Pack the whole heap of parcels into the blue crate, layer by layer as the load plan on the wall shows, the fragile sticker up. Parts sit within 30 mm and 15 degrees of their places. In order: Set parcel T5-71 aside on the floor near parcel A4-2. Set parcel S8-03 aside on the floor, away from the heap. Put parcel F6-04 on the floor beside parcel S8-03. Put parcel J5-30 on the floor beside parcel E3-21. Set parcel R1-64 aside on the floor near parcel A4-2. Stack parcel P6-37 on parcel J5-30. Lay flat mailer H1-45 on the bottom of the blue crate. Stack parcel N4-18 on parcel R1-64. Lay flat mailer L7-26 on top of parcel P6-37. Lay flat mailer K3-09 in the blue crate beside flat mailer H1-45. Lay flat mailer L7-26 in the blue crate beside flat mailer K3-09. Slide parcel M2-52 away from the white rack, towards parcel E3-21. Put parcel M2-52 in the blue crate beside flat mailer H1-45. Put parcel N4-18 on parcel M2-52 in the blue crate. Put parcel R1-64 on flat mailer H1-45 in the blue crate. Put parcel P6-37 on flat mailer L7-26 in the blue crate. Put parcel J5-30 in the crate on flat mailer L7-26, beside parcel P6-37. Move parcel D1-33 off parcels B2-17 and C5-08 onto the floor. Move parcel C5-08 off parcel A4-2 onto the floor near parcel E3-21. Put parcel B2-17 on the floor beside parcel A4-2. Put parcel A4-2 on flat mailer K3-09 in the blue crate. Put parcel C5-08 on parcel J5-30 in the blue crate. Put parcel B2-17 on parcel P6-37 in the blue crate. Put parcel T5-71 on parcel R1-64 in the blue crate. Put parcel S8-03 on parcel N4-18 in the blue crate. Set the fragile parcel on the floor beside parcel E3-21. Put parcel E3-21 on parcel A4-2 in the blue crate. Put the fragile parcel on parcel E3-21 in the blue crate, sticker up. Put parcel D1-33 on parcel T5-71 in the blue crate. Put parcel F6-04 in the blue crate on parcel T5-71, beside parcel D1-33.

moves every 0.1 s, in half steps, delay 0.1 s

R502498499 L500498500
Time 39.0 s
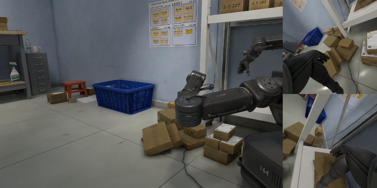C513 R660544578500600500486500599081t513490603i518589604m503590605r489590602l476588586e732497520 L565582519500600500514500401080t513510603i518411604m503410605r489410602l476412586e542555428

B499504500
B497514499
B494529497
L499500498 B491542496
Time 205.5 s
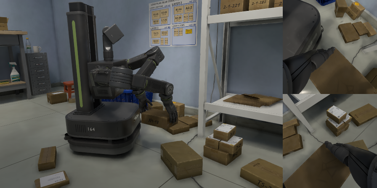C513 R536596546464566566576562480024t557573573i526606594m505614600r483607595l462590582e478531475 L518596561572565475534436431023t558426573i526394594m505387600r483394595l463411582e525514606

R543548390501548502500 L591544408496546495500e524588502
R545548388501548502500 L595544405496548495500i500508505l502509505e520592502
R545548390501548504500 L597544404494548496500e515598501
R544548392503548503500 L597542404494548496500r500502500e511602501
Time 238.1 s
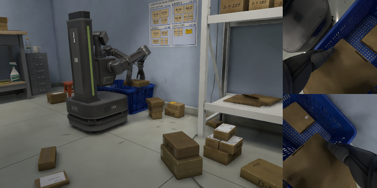C513 R487579782454573449549569554022t557574573i526605595m504612600r483605596l463589583e506510719 L476579770551572546553431549022t558427572i526395594m505388600r483395596l462411583e412507800

Ri498481508 Lm500501501 B500500514
Rm501500500l502489506 Lr501503501 B500500515
Rr500498502 Li498519508 B500500516
B500500517
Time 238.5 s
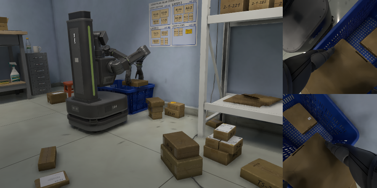C513 R484579785456573447547569556022t557574573i526605595m505612600r483605596l462589583e505510723 L473579773549572548551431551022t558427572i526395594m505388600r483395596l462411583e408507801

Lr500503501 B500500518
Rr500498501 Ll503512506 B500500518
Lr500502501 B499500518
Rl503489505 B499500518
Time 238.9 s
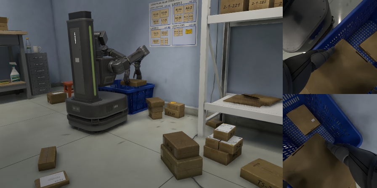C513 R479579790459573445544569558022t557574573i526605595m505612600r483605596l462589583e504510728 L469579777546572551549431554022t558427572i526395595m505388600r483395595l462411583e403507801

Lm500501500 B500500517
B500500517
L508500512i498518508r500502502 B500500516
B500500515
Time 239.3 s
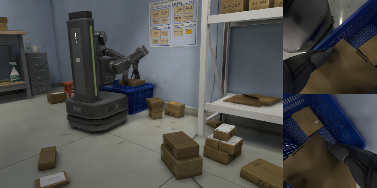C513 R474579793462573443541569560022t557574573i526605595m505612600r483605596l463589583e502510733 L464579780544572553546431556022t558427572i526395595m505388600r483395595l462411583e397507801

B500500514
B500500513
Rl502489505 B500500511
L506498513 B500500509
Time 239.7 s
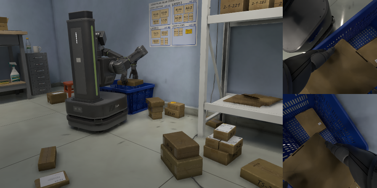C513 R470579796464573442538569562022t557574573i526605595m505612600r483605596l463589583e500510738 L461580783542572555544431558022t558427572i526395595m505388600r483395596l462411583e393507800

B500500507
Lr501502501 B500500505
Rr501498501 Lm499500500
Li497518509 B500500501
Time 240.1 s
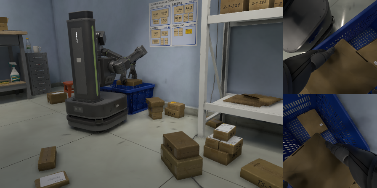C513 R468579798465573441537569563022t557574573i526605595m505612600r483605596l462589583e499510740 L459580784540572556542431559022t558427572i526395595m505388600r483395596l462411583e391507800

Lr500501501 B500500503
Lm501500500 B500500506
Li498519508m501500500 B500500509
B500500512
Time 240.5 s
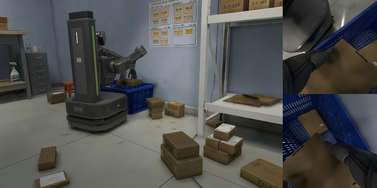C513 R467579798466573441536569563022t557574573i526605595m505612600r483605596l462589583e499510741 L458580784540572556542431559022t558427572i526395595m504388600r483395596l462411583e390507800

B500500515
B500500516
Rr500499501 B500500516
Ri498481508 B500500516
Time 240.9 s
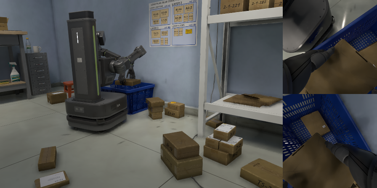C513 R463579801468573439534569564022t557574573i526605595m505612600r483605596l462589583e497510745 L454580787538572558539431561022t558427572i526395595m505388600r483395596l462411583e385507800

Li498519507 B500501515
Ll504512505 B500501513
B500500510
B500500507
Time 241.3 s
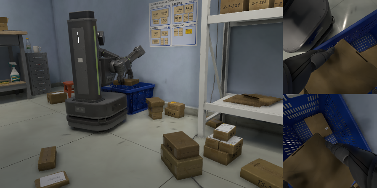C513 R458579804471573438531569566022t557574573i526605595m505612600r483606596l462589583e494510749 L450580789535572559537431562022t558427572i526396595m505388600r483395596l462411583e381507799

Lr500502500
Ll503511505
Ri498480508r500498500 Li498518508
hold
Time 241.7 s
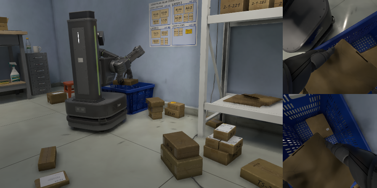C513 R456579805472573438530569566022t557574573i526605595m505612600r483606596l462589583e494510750 L449580790534572560536431563022t558427572i526396595m505388600r483395596l463412583e379507799

Lr500501501
Rm499500500
Rr500499501
Ll502511506
Li497518508
Rr500499501
hold
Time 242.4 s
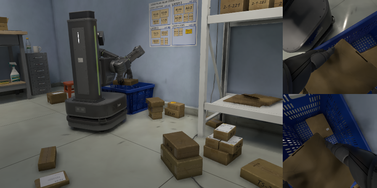C513 R456579804472573438530569566022t557574573i526604595m504612600r483605595l462589583e494510750 L449580790534572560536431563022t558427572i526395594m505388600r483395595l462411583e379507799

Ll503512506
Rl503490504
Ri498481508r500499501
hold
R494502489494506502500l502490505 L506500517506502498500l504512506
R499504492494512502500 L507502521506506498500i499519509
R509508497494522502500 L511504532505518496500r501501502l504512505
R520514504494534502500i497481508 L516510541505530496500
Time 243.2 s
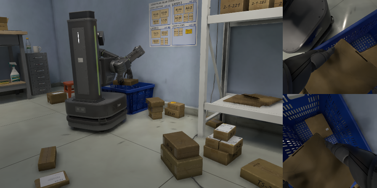C513 R457579805470573439532569565022t557574573i526604595m504612600r483606596l463589583e494510750 L449580790536573559538431562022t558427572i526395595m505388600r483395595l462411583e379507799

R525526506494540502500 L518522547505536496500
R523542507495540504500 L518538547505536496500
R513568502495530504500r501498501 L517564539505526496500r500501500
R505596496495520504500 L514592529505516496500i498519508
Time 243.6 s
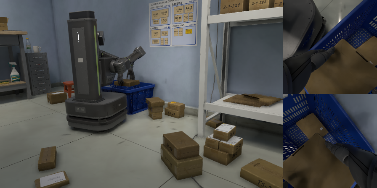C513 R461583808459573445543569558022t557574573i526605595m504613600r483606596l462589583e496512750 L451584795546573551548431554022t558427572i527395595m505388600r483394597l463411583e378511801

R496618493l502490506e499562522 L511612520r500501500
R492630490 L509626514r500502500
R489636487i498481509e498586524 L508632512l502512506e525590513
R487638487e496596520 L508634512i497519507e523600511
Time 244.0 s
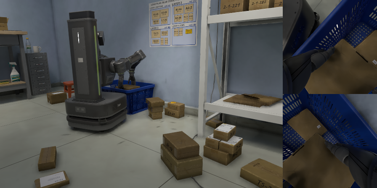C513 R463600809455572447547569555022t557574573i526605595m504613600r483605596l462589583e496520752 L452601796549573548552431551022t558427572i527396595m505388600r483395596l463411583e380520803

R487640487l503490505e499612515 L508634510e514620510
R485642488m501499500e498584507 L508634510r500501501e512624504
R485642488i498480508e493630504 L508634510i498518507e503630497
R487640487e487636498 L508634510e505626490
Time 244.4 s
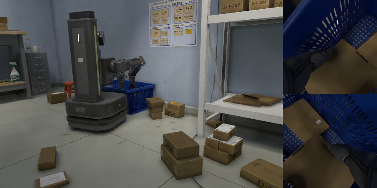C513 R463621809455573448547569556022t557574573i526605595m505612600r483606596l463589583e496535755 L452622797549573548552431551022t558427572i526396595m505388600r483395596l462411583e383536805

R487630487i498480508 L508622510l503511505
R489612485 L508606510i498518508e504594482
R487592485l502490504 L506584511r500500501e500582481
R487574485r500498501 L506568511e501566483
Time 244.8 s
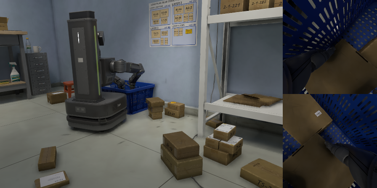C513 R463639809455572447547569555022t557574573i526604595m505612600r483605596l463589583e493552756 L452640796549573548552431551022t558427572i526396595m505388600r483395596l462412583e384553803

R485560488l502490504 L508554512e503550484
R487550487i498481508 L508544512r500501500e506538485
R487536487 L508528512
Rl502491504 L508516512i499517508l504510505
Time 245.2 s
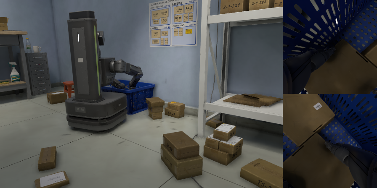C513 R463648809455572447547569555021t557574573i526604595m505612600r483605596l463588583e489560756 L452649796549572548552431551022t558427572i526396595m505388600r483395596l462411583e384562801

hold
Rr500499501
hold
Rl502492504 Ll503510505
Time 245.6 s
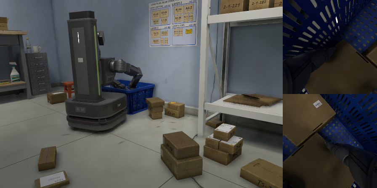C513 R463650809455573448547569555021t557574573i526604595m505612600r483605596l463588583e488562756 L452650796549573548552431551022t558427572i527396595m505388600r483395596l463412583e384563800

Ri498484507m500502499r499501499l501494504 Li498513506m500498499r500498498l502508504
R488502489i499486506m500504498r499504498l501496503 Li498511506m500496498r499496497l501506504
R489502491m500502499r499503498l501495503 L508500512m500498499r500498499
R491502492i499491505m500505496r500506496l500498501 L506500511i499506503m500495496r499495497l501502502
R492502496i499490506m500502498r500502498 L505500509i499508504m500498499r500498499l501504502
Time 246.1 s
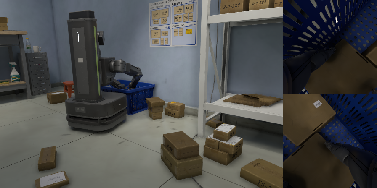C513 R463650808455573448547569555023t557574573i526605594m505615598r482608594l462590583e488562756 L452650796549573548551431551024t558427572i527395595m505385598r483392594l462410583e384563800

R495502497i500496503m500506495r500505496l499502499 L504500507i500502501m500494495r499494496l500500499
Ri501497502l499503498 L502500506i500501501l500499499
R497494497i501499501l499504497 Li500499500l499498498
R497484497i501500500r500501499l499504497 Li500499500l499498499
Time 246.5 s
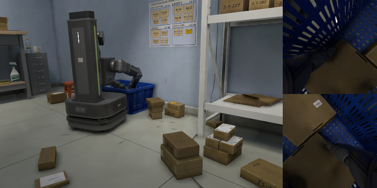C513 R463650809455572447547569555027t557574573i526606594m505620594r482613590l461592581e487562756 L452650797549572549551431551027t558427572i527393593m505380594r482386590l462408581e384563800

R497460497i501501499 L501500502i500499499l499498499
R499436498i501501499l500502498 Li501499499l500498499
R504410494i501501499 Li501499498l500498498
R513394487500500500500i500501499 Li501498498
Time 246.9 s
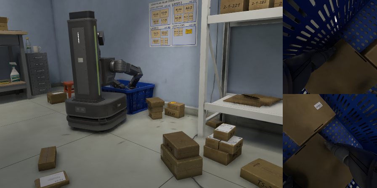C513 R462646808454571447546570554029t557574573i527609592m505621593r482614589l460596578e489559756 L452650797550571550550430551029t558427572i527390591m505379593r482385589l461405579e384563801

R526380477i500502498 Li501497498
R538372464i500503497
R548368454i500503498 Li500499499
R552364449
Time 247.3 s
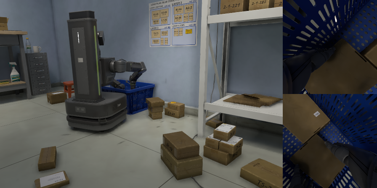C513 R465629806454571447547570554030t557574573i528611590m505621593r482614589l460597577e499547752 L452650797550571550550429550031t558427572i528387589m505379593r482385589l461404577e384563801

R556364445
R557362445e559406432
R557362445e549404431
R557362445e538400430
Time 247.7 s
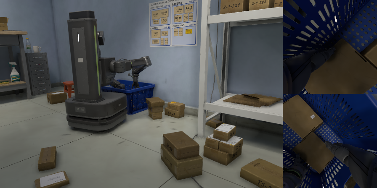C513 R474609798454572447547570554031t557574573i528613589m505621593r482614589l460597577e511533743 L452650797550571550550429550031t558427572i528387589m505379593r482385589l461404577e384563801

R556368447e528406432
R553376451e520414434
R542400461e511430446 L504498505
R530428471e504450463 L510498509
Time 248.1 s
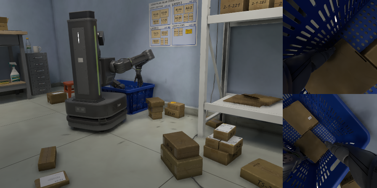C513 R482589790454572447547570554031t557574573i528613589m505621593r482614589l460597577e516518732 L452650797550571550550429550031t558427572i528387589m505379593r482385589l461404577e384564801

R518458484e499468479 L520498521
R508478491 L530500532
L539498542
L542500545
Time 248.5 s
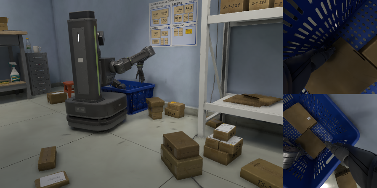C513 R486580786454571447546570554031t557574573i528613589m505621593r482614589l460597577e517511726 L454650800550571550550429550031t558427572i528386588m505379593r482385589l461403576e385564800

L543498547l500502502
L543498547
L544498549l500502502
L543498547i500501501
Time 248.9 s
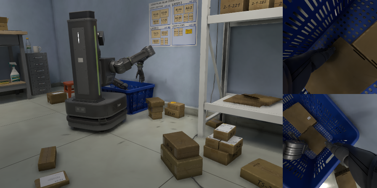C513 R486579786454571447546570554031t557574573i528613589m505621593r482614589l460597577e517511726 L461650807550571550550430550032t558427572i528386588m505379593r482385589l460403577e390565797

L544498549
L541498547l500502501e541526465
L533498535i500501501e532526468
L520500521e518524477
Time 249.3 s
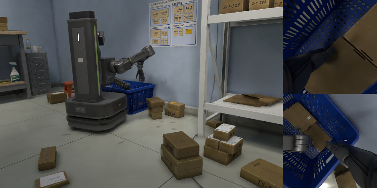C513 R486579786454571447546570554031t557574573i528613589m505621593r482614589l460597577e517511726 L468650814550571550550430550031t558427572i527386588m505379593r482385589l460404578e396567793

Ll501501501
hold
hold
hold
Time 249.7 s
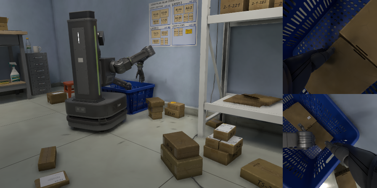C513 R486579786454571447546570554031t557574573i528613589m505621593r482614589l460597577e517511726 L470650817550571550550430550031t558427572i527387589m505379593r482385589l461405578e398570791

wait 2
Ll500499500
L498498501i500500499l500499499
Lm500500501
hold
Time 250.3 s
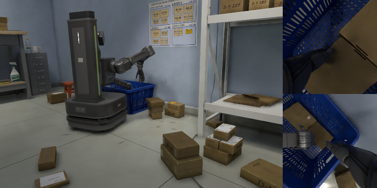C513 R486579786454571447546570554031t557574573i528613589m505621593r482614589l460597577e517511726 L470650817550571550550429550031t558427572i527387589m505379593r482385589l461404578e398570791

Li500499500
hold
hold
Lm500500499
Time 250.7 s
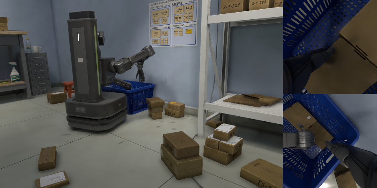C513 R486579786454571447546570554031t557574573i528613589m505621593r482614589l460597577e517511726 L470650817550571550550429550032t558427572i528386588m505378594r482385589l461404577e398570791

L497500499
L494498494
L490490491e484502510
L491472492e480492517
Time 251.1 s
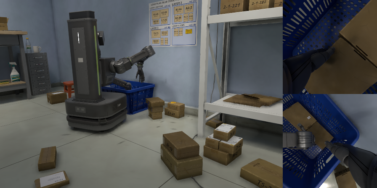C513 R486579786454571447546570554031t557574573i528613589m505621593r482614589l460597577e517511726 L470650817550571550550429550031t558427572i527386588m505379593r482385589l461404577e398570791

L494450496e478484522
L498432501e479468526
L500418500
L500402500
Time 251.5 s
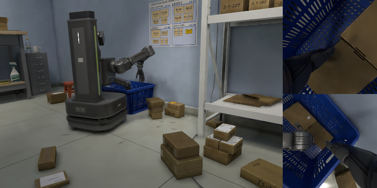C513 R486579786454571447546570554031t557574573i528613589m505621593r482614589l460597577e517511726 L469645816550571550550429550031t558427572i527386588m505378593r482385589l461404577e394567794

L500392500
L500386500
L500382500e487430525
L500370500e491406524
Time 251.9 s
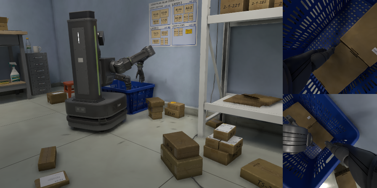C513 R486579786454571447546570554031t557574573i528613589m505621593r482614589l460597577e517511726 L469629816550571550550429550031t558427572i527386588m505378593r482385589l461404577e391559799

L500358500e500378519
Re499500503 L500350500e497368511
R499498503500502500500 L498352501500504500500e499372504
R499500504500508500500 L496366499500508500500e491386499
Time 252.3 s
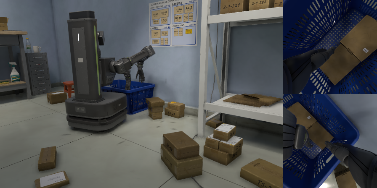C513 R486579786454571447546570554031t557574573i528613589m505621593r482614589l460597577e517511726 L469609816550571550550429550031t558427572i527386588m505378593r482385589l461404577e390543802

R499498509500518500500 L491388499500516500500e486404496
R498500513500530500500 L487422500500528500500e475434500
R498500520500540500500 L482452502500540500500
R499500522500546500500 L480472503500546500500
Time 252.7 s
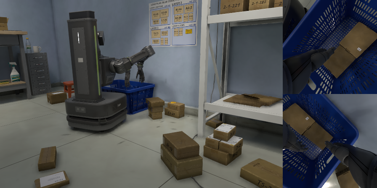C513 R486579787450571450550571550031t557574573i528613589m505621593r482614589l460597577e516511727 L468590816553571547553429546031t558427572i527386588m505378593r482385589l461404577e388527802

R499500523500550500500 L480482503500550500500
R499500522500552500500 L480486504500552500500
R496500520500554500500 L480490504500554500500e471492508
R494500521500554500500 L481490506499554498500e470486506
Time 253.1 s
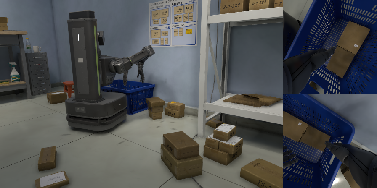C513 R485580791439571464561571536031t557574573i528613589m505621593r482614589l460597577e516510727 L466587816563571532563429531031t558427572i527386588m505378593r482385589l461404577e382525804

R494500519500554500500 L483488506501552497500
R494500519500552500500 L483490506499552498500
R493500517500552500500 L487490506500552500500
R491500516500552500500 L488490508500552500500e484492501
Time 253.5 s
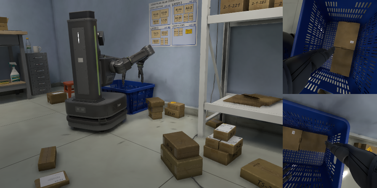C513 R484580795431570483568571517031t557574573i528613589m505621593r482614589l460597577e516510727 L463585816570570513569429512031t558427572i527386588m505378593r482385589l461404577e377523805

R488500515500554500500e500502500 L490488508500554500500e490490501
R488500515501554502500e502504499 L490488508501554497500e490492501
R486500515501554502500e506512500 L492488507499554498500e494490500
R485500513501554502500e504510501 L494490508499552498500e497492499
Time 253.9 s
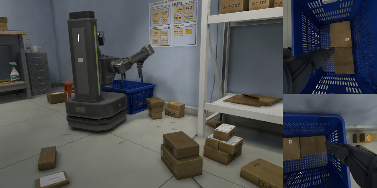C513 R483580798429570503570571497031t557574573i528613589m505621593r482614589l460597577e515509727 L462584816571570492570429493031t558427572i527386588m505378593r482385589l461404577e375522805

R484500514500554500500e499504504 L496490508500552500500e503492497
R481500513500552500500e497504505 L498490507500552500500e509490495
R479500513500552500500e498506507 L498488507502552499500e511492494
R479500511500550500500e497504509 L500488506499552498500e515490493
